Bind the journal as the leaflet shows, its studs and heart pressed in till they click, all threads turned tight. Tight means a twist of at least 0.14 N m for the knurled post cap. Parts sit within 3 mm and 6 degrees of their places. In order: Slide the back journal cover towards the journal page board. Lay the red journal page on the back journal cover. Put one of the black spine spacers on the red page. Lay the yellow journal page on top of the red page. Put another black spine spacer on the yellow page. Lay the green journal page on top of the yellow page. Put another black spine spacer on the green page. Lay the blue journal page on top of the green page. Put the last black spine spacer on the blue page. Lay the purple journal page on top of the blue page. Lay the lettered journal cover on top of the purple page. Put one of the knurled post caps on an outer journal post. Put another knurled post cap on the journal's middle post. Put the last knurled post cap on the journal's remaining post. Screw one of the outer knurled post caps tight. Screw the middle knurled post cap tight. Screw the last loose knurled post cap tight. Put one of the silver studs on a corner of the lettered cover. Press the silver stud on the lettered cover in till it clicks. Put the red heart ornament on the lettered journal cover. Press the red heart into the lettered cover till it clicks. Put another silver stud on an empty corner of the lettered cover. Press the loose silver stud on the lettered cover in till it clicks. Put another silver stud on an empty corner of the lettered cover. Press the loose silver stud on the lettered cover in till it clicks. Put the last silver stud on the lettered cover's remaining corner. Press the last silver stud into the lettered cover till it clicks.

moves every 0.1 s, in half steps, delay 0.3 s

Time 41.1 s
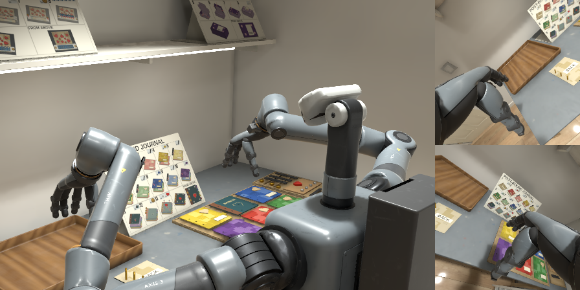C517 R522630628501600500431501572096t517487622i529606624m506607625r482607621e627606604 L428630528500600500569500428096t517513622i529394623m506393625r482393621e452635436

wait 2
Lr501511502
Lr504542495
Lr505563468
Lr504552450
Lr501525456
hold
Lr500501493
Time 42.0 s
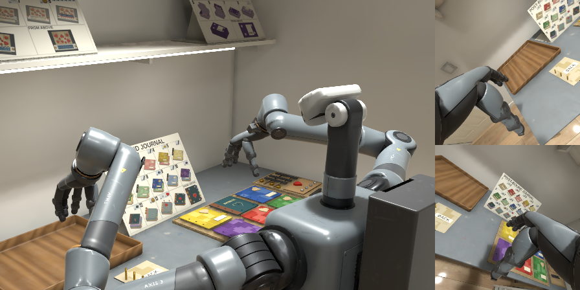C517 R522630628501600499431501572096t517487622i529606624m506607625r482607621e627606604 L428630528500600500569500428096t517513622i529394623m506393625r487448604e452635436

Lr500500495
Rm500498500 Lr500499496
Rm500481499r501490501
Rm500456486r504458495
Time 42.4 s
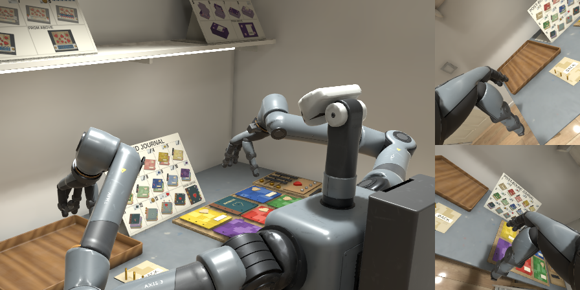C517 R522630628501600500431501572096t517487622i529606624m506607625r482607621e627606604 L428630528500600500569500428096t517513622i529394623m506393625r487461570e452635436

Ri500499500m500444464r505437468
Rm500458457r504448448
Rm500481468r501476453
Rr500496476
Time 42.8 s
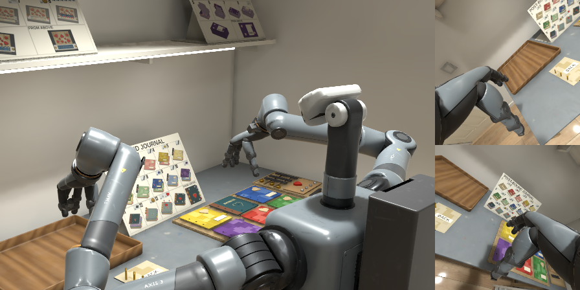C517 R522630628501600499431501572086t517487622i529606624m506574618r485579620e627606604 L428630528500600500569500428096t517513622i529394623m506393625r487460567e452635436

Rm500498493r500500492
Rm500500496
R500496500m500500497 L500496500
R500488500e500488500 L500488500e500488500
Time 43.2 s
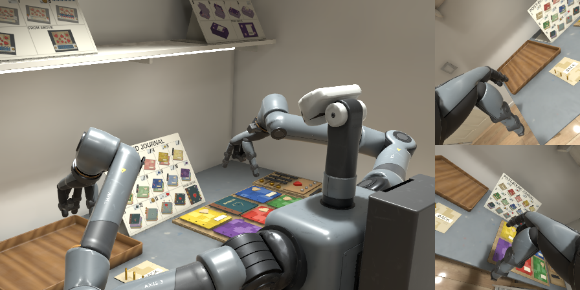C517 R522630628501600500431501572071t517487622i529605624m506544579r487540569e627606604 L428630528500600500569500428096t517513622i529394623m506393625r487460567e452635436

R500476500e500474500 L500476500e502476499
R502466499e500464500 L502466499e502464499
R502456499e500456500 L502456499e500456500
R500448500e498454501 L500448500e498452501
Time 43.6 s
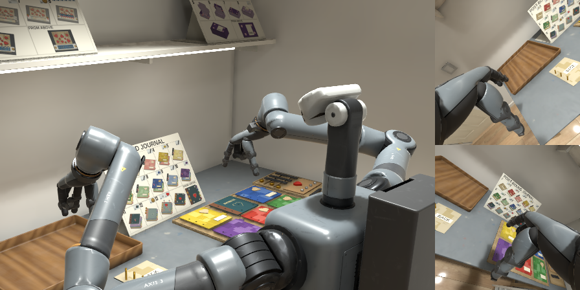C517 R521628628501600499431501572071t517487622i529605624m506544575r487540567e627603604 L428628528500600500569500428096t517513622i529394623m506393625r487460567e452632436

R500442500e497452500 L500442500e498448504
R500450500e498454501 L500450500e498452501
R500456500e500456500 L500456500e500456500
R500456500e500456500 L500456500e500456500
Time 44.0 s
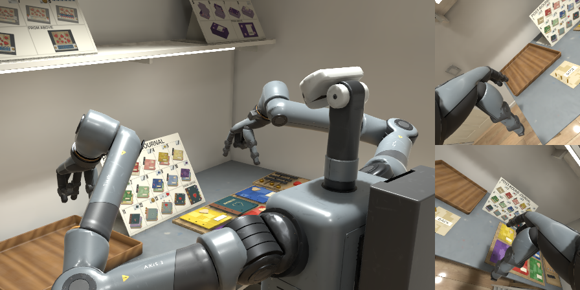C517 R522618628501600500431501572071t517487622i529605624m506544575r487540567e627593604 L428618528500600500569500428096t517513622i529394623m506393625r487460567e452622437

R500454500e500456500 L500454500e500456500
R500456500e500456500 L500456500e500456500
R500458500e500456500 L500456500e500458500
R500458500e500458500 L500458500e500458500
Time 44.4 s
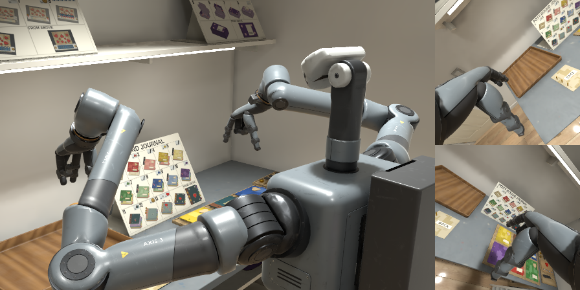C517 R522607628501600499431501572071t517487622i529605624m506544575r487540567e626584604 L428608528500600500569500428096t517513622i529394623m506393625r487460567e451612437

R500460500e500458500 L500460500e502460499
R500456500e500456500 L502456499e500456500
R502456499e500456500 L502456499e500456500
R502456499e500456500 L500456500e500456500
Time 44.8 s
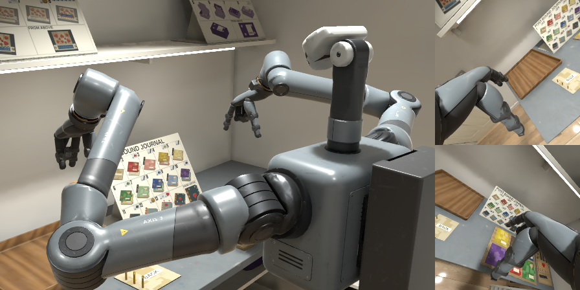C517 R521598628501600499431501572071t517487622i529605624m506544575r487540567e626574604 L428599528500600500569500428096t517513622i529394623m506393625r487460567e451603437

R500458500e500456500 L500458500e502456499
R500464500e502456499 L500464500e502460496
R500474500e503464498 L500474500e504468495
R500484500e502478499 L500486500
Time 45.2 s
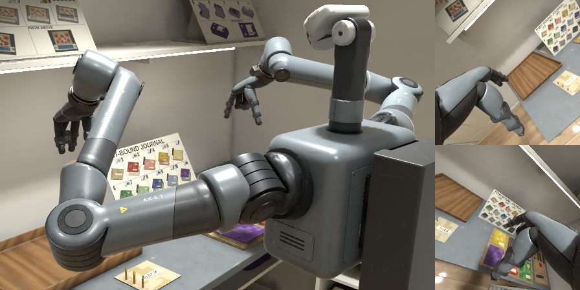C517 R522590628501600499431501572071t517487622i529605624m506544575r487540567e627567604 L428590528500600500569500428096t517513622i529394623m506393625r487460567e452596437

hold
L500498500
hold
hold
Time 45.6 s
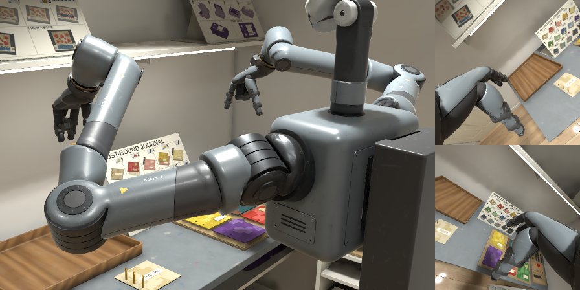C517 R522584628501600499431501572071t517487622i529605624m506544575r487540567e627560604 L428585528500600500569500428096t517513622i529394623m506393625r487460567e452589436

hold
B500500498
B501500493
B501500485
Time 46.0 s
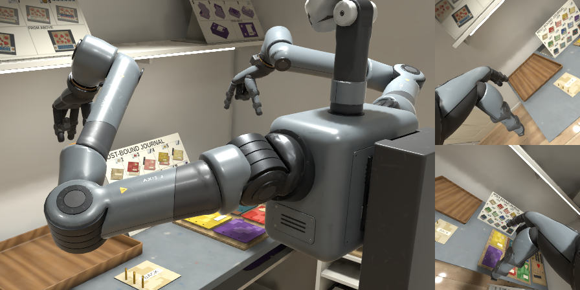C517 R522584628501600499431501572071t517487622i529605624m506544575r487540567e627560604 L428584528500600500569500428096t517513622i529394623m506393625r487460567e452589436

B502500476
R504500502 L502500503 B502500468
B503500461
L502498503 B503500454
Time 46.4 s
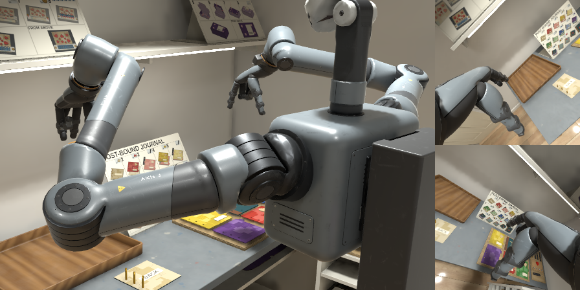C517 R526584630501600500433501575071t517487622i529605624m506544575r487540567e631560602 L429584534500600500567500425096t517513622i529394623m506393625r487460567e450589441

B504500448
B505500442
R501500502 L501500502 B505500437
B505500431
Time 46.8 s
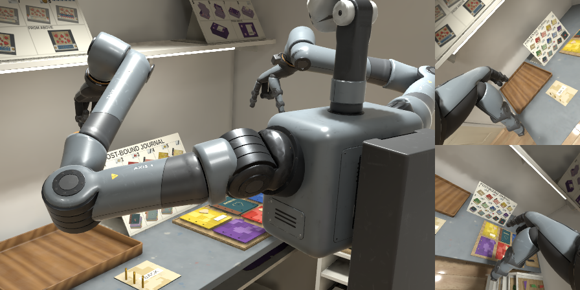C517 R546584636501600499444501583071t517487622i529605624m506544575r487540567e645560594 L436584554500600500556500417096t517513622i529394623m506393625r487460567e444589459

R503500500 B506500427
B506500423
B506499420
R502500499 B506499417
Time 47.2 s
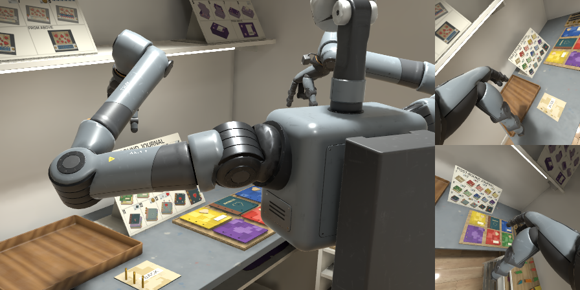C517 R571584640501600499459501591071t517487622i529605624m506544575r487540567e659560584 L449584578500600500541500409096t517513622i529394623m506393625r487460567e441589479

B507499415
B507499415
R502498499 L503500500 B507499416
B506499416
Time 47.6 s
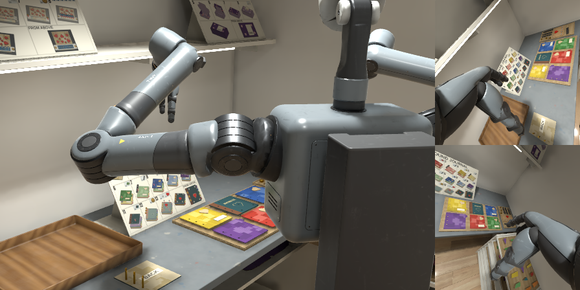C517 R611584637500600499485501599071t517487622i529605624m506544575r487540567e683559556 L477584611500600500515500401096t517513622i529394623m506393625r487460567e443589522

B506499418
B506499420
B506499424
B506499427
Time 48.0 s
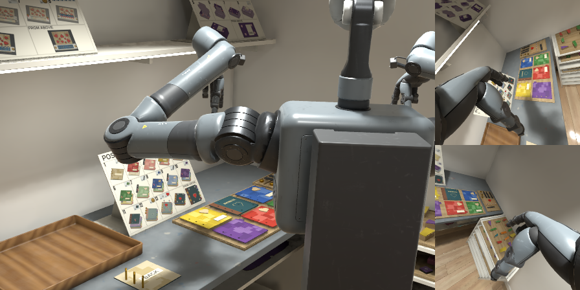C517 R646584625500600499510501599071t517487622i529605624m506544575r487540567e695559529 L510585633500600500490500401096t517513622i529394623m506393625r487460567e455589555

B505499432
L497498500 B505499437
L496498498 B504499442
R497500500 B504500449
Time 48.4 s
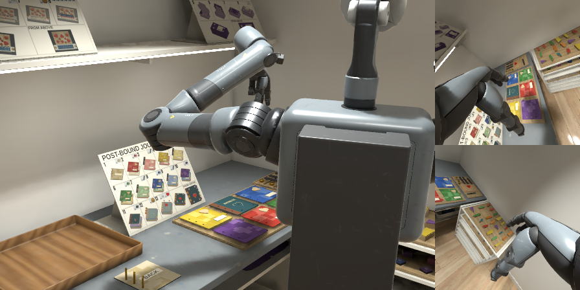C517 R674584607500600499532501595071t517487622i529605624m506544575r487540567e701559503 L543585645500600500468500405096t517513622i529394623m506393625r487460567e471589582

B503500455
B503500463
R498498501 L497500500 B502500469
R498498501 B502500477
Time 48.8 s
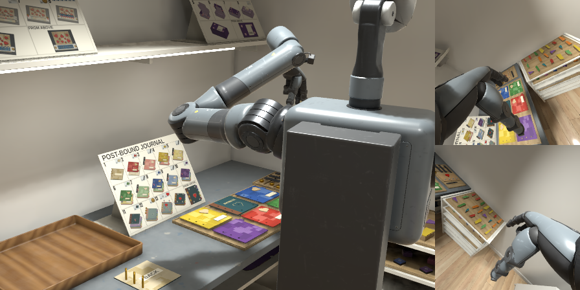C517 R691584591500600499547501588071t517487622i529605624m506544575r487540567e701559484 L567584649500600500453500412096t517513622i529394623m506393625r487460567e487589598

B501500485
R497500502 L496500501 B501500493
L496500501 B503500498
B510500500
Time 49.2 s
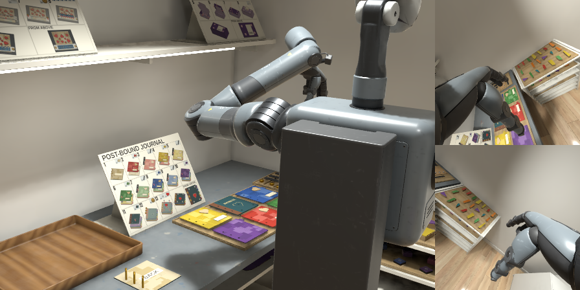C517 R698584583500600499553501585071t517487622i529605624m506544575r487540567e700560475 L578584650500600500447500415096t517513622i529394623m506393625r487460567e495589605

B520500501
B529500502
B538500502
B546500502
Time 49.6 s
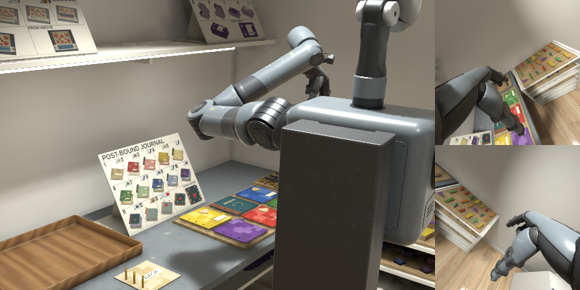C517 R699583585500600500554500584071t517487622i529605624m506544575r487540567e702560478 L580584652500600500446501416096t517513622i529394623m506393625r487460567e497589609

B552500502
B557500502
B562500501
B565500501
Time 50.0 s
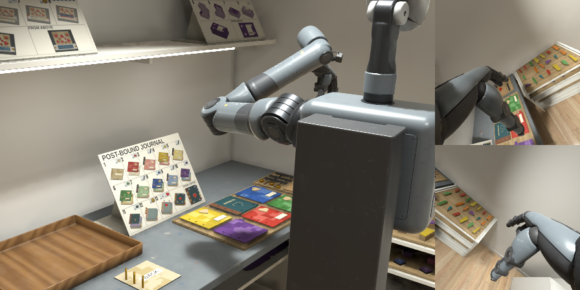C517 R710584603500600499553501585071t517487622i529605624m506544575r487540567e712560495 L591584670500600500447500415096t517513622i529394623m506393625r487460567e507589624

B567500500
B567500500
B564500500
B562500500
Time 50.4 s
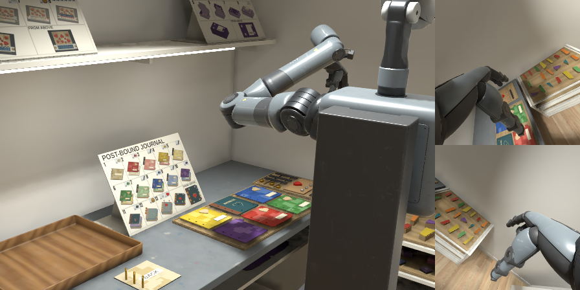C517 R724584626500600499553501585071t517487622i529605624m506544575r487540567e727560519 L605584693500600500447500415096t517513622i529394623m506393625r487460567e522589648

B558500500
B552500500
B545500500
B538500500
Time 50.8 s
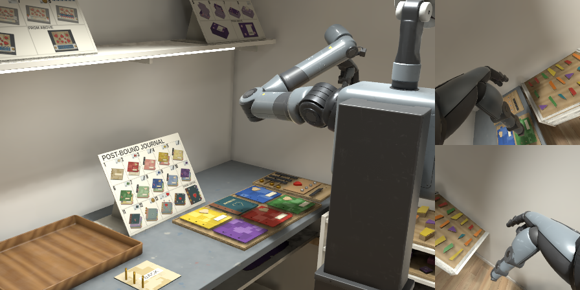C517 R739584650500600499553501585071t517487622i529605624m506544575r487540567e741560541 L620585716500600500447500415096t517513622i529394623m506393625r487460567e536589671

B530500500
B521500500
B511500500
B503500501
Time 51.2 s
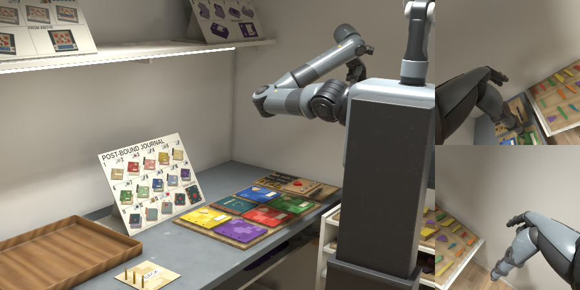C517 R748584665499600499553501585071t517487622i529605624m506544575r487540567e750560556 L629585731500600500447500415096t517513622i529394623m506393625r487460567e545589685

B501500505
B502500511
B504500519
B505500526
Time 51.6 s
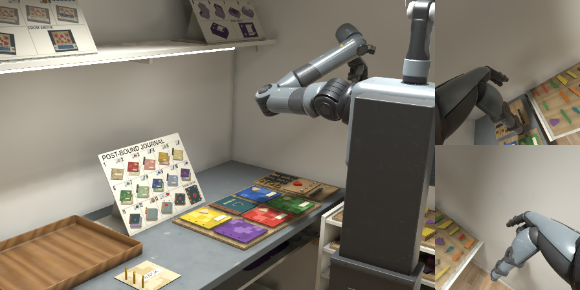C517 R749584667500600499553501585071t517487622i529605624m506544575r487540567e752560559 L629584733500600500447500415096t517513622i529394623m506393625r487460567e546589687

B506500533
R497500502 L497500502 B508500538
L495498496 B509500544
R497498500 B510501550
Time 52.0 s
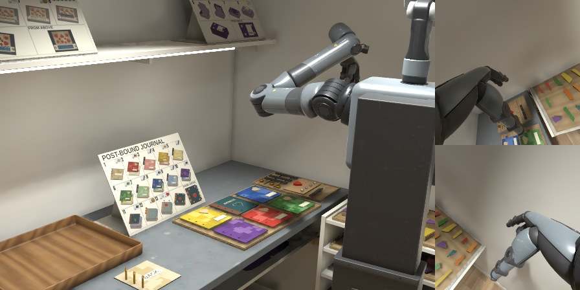C517 R744584678500600499546501589071t517487622i529605624m506544575r487540567e754560570 L620585735500600500454500411096t517513622i529394623m506393625r487460567e540589683

B511501555
B512501559
B513501564
L498500501 B514501568
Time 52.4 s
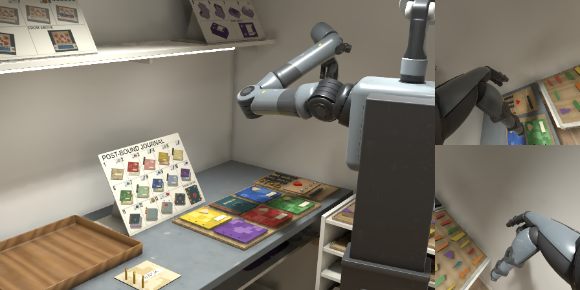C517 R730584698500600499533501594071t517487622i529605624m506544575r487540567e756560593 L599584736500600500467500406096t517513622i529394623m506393625r487460567e528589673

R497498500 B515501573
L497500500 B516501576
B517501579
B517501581
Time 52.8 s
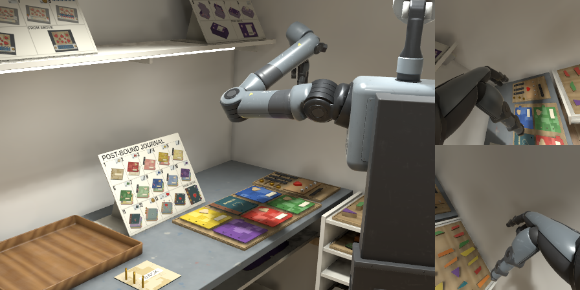C517 R707584722500600499514501599071t517487622i529605624m506544575r487540567e754560625 L571584734500600500486500401096t517513622i529394623m506393625r487460567e514589658

L499500498 B517501584
B517502586
B518502587
B518502586
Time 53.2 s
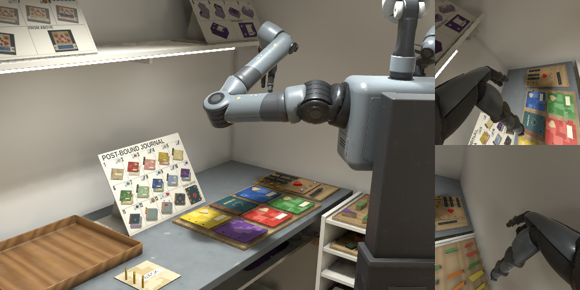C517 R679584743500600499493501600071t517487622i529605624m506544575r487540567e747560653 L543584726500600500507500400096t517513622i529394623m506393625r487460567e505589642

B518502586
B517502585
B517502584
B517502582
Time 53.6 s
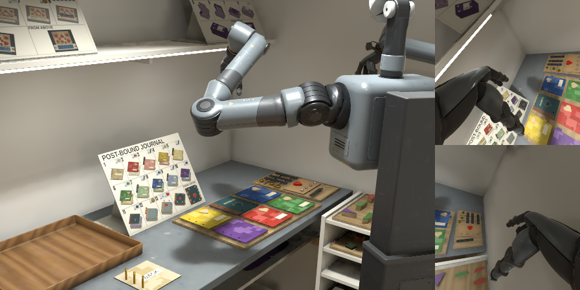C517 R633584760500600499464501593071t517487622i529605624m506544575r487540567e721560697 L509584704500600500536500407096t517513622i529394623m506393625r487460567e495589610

B517502580
R499500498 B516502577
B515502575
B515502571
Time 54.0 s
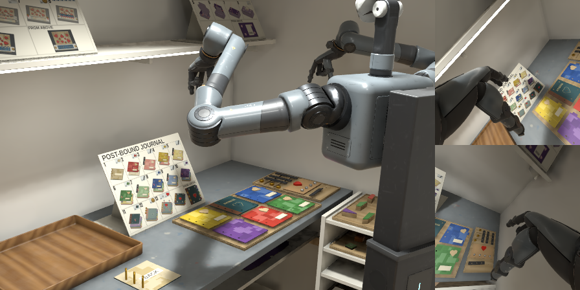C517 R592584763501600499442501582071t517487622i529605624m506544575r487540567e693560725 L485584678500600500558500418096t517513622i529394623m506393625r487460567e495589584

B514502566
B513501563
B512501558
B511501554
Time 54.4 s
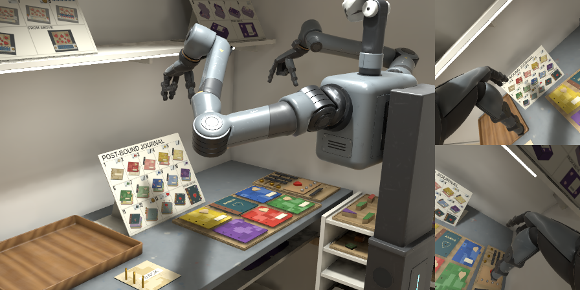C517 R560584759501600499427501569071t517487622i529605624m506544575r487540567e670560739 L471584655500600500573500431096t517513622i529394623m506393625r487460567e499589567

R503500500 L501500502 B510501550
B509501544
R503498500 B507501537
L501498502 B506501531
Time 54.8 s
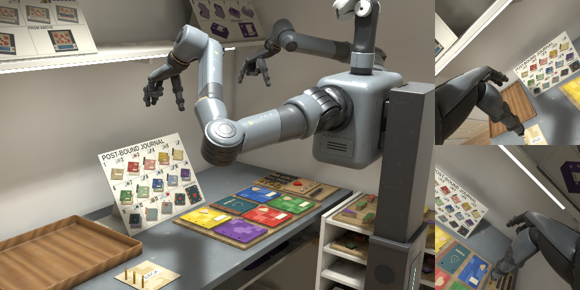C517 R530584749501600500416501554071t517487622i529605624m506544575r487540567e638560751 L463585630500600500584500446096t517513622i529394623m506393625r487460567e508589547

B505501526
B504501520
R501500502 B502501513
R504500502 L501500502
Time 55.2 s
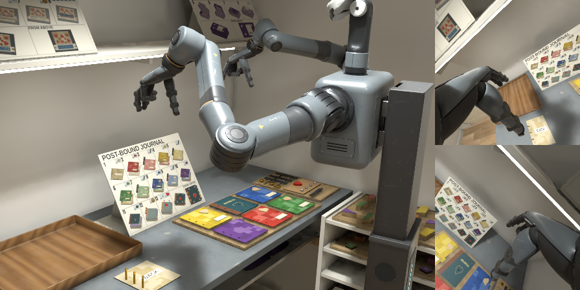C517 R516584742501600500411501545071t517487622i529605624m506544575r487540567e623560754 L460584617500600500589500455096t517513622i529394623m506393625r487460567e513589538

hold
L504498502
hold
hold
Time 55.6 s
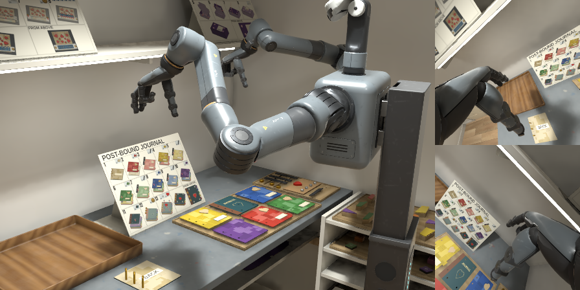C517 R513584740501600500410501543071t517487622i529605624m506544575r487540567e620560755 L460585614500600500590500457096t517513622i529394623m506393625r487460567e515589536

hold
R500510500 L498508497500502500500 B500500500
R502522499t500503501i499492502 L499516496500504500500t500497501i500502501m500503500
R502544499498502501500t500508502i499487502 L498532491500510500500t500492502i499508501m500508500
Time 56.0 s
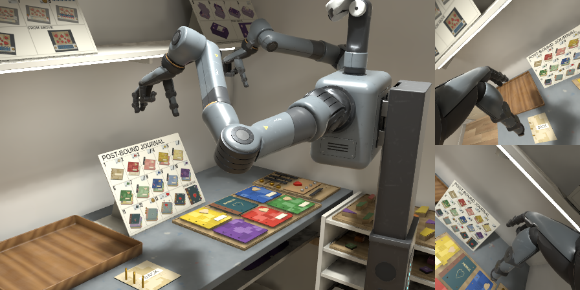C517 R513584740501600500410501543071t517487622i529605624m506544575r487540567e620560755 L460584614500600500590500457096t517513622i529394623m506393625r487460567e515589536

R501566502t500512502i499485501 L495548486500514500500t500488502i499511501m500512500
R500588500498502501500t500511501 L491566482501518502500t500490501i499512500m500512500
R499600498498502501500t500510500i500497500 L491576479501520502500t500489500i499511500m500512500
R499606498497504502500t500502500i500499500 L490580477501520502500t500491500i499512500m500512500
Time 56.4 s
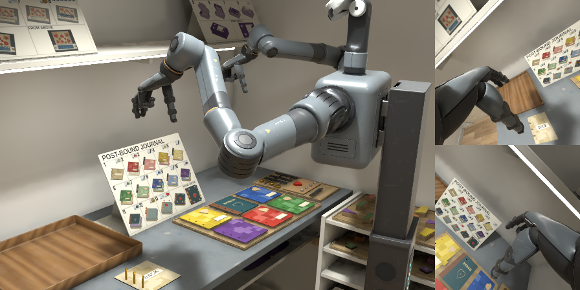C517 R513593740500600499410501544057t517494624i528593625m506544575r487540567e622561755 L459591612500600500587500451088t517506624i528402625m506401625r487460567e518593534

R500608500497504502500t500503500 L490580477500522500500t500490500i499512500m500512500
R501606502497504502500t500504500i500493500m500500499r500500499 L490580477500522500500t500489500i499512500m500512500
R500608500t500500499i500500499m500500499r500500499 L490578477501522502500t500490500i499512500m500512500
R500610500498502501500t500503500i500496500e494544502 L490580477501522502500t500491500i499507500m500511500
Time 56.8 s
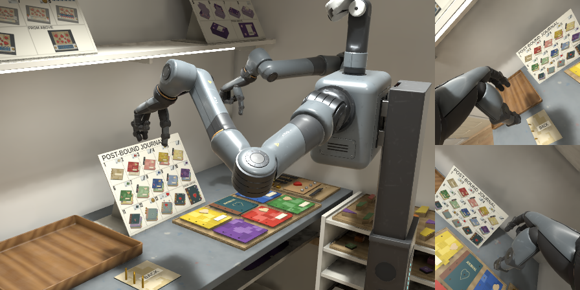C517 R513613740500600498411501546048t517502624i527589625m506544575r487540567e624566755 L458606608499600501580501439064t517495624i527415625m506414625r487460567e525601531

R500608500497504502500t500499500i501503500m500500501r500500501e494544499 L490580477500522500500t500491500i500505500m500505500
R500606500m500500501r500500501 L490582477500522500500t500499500
R504606499498504504500 L490580477501522502500t501487497i499510498m500508498r500500498
R516600498498506504500 L492582476501522502500t500497500i500502500m500502500r500500499
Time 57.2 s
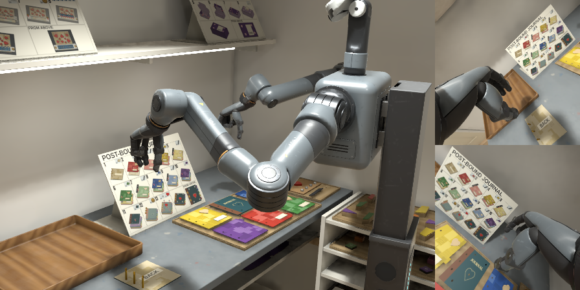C517 R513639740499600496413501549043t517505624i527585625m506544574r487540566e623578756 L455625603499600502567502425037t517482624i526428625m506429625r487460567e534609528

R529590495495508504500 L492578476501520502500t500491498i500504499m500504499
R549576488495508504500 L492578476501520502500t499502501i500496501m500497501r500500501
R567564482494510505500 L492578476501522502500
R583554480492512506500e558494491 L492580476500522500500
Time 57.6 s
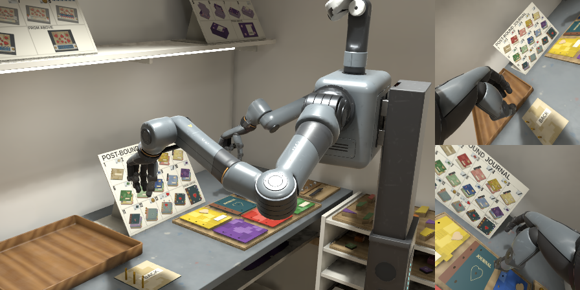C517 R516661740496600494415500552045t517504624i527588625m506544575r487540567e624589754 L453643598499600503553503416026t517475623i525433624m506432624r487460566e538613528

R590548477490514507500 L490580477500522500500
R593546477491514504500 L489578476501522502500
R591546478491514504500 L489578476501522502500
R592548476489514506500 L490580477501520502500
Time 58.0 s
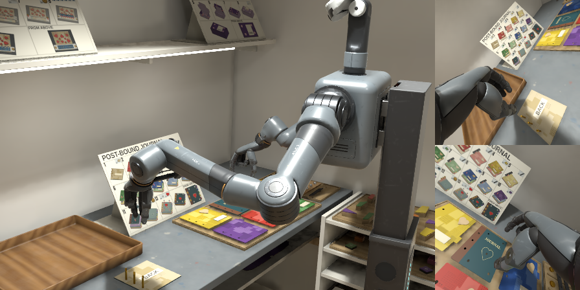C517 R533673735491599489420499559045t517504624i527588625m506544575r487540567e636589752 L451661593499600504538504408029t517476624i526430625m506430625r487460567e539617531

R590548477492512506500 L490576477501520502500
R578542481494510505500 L491566479500518500500
R566534485492510503500e530490487 L494554482498516501500
R544522489494506502500 L494538489498510501500
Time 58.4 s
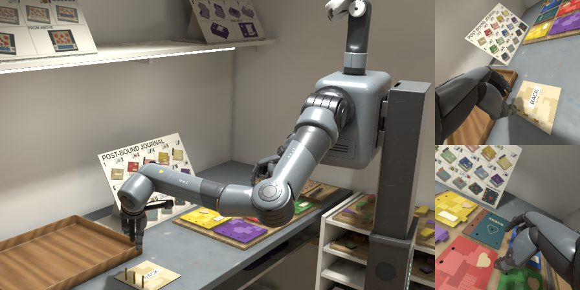C517 R551682730486598484425500567045t517504624i527588625m506544575r487540567e646587749 L449676589499600505525505403030t517476624i526430625m506430625r487460567e537620534

R528516494497504502500 L497524492500506500500
L499510498
R504502499 L500502500
hold
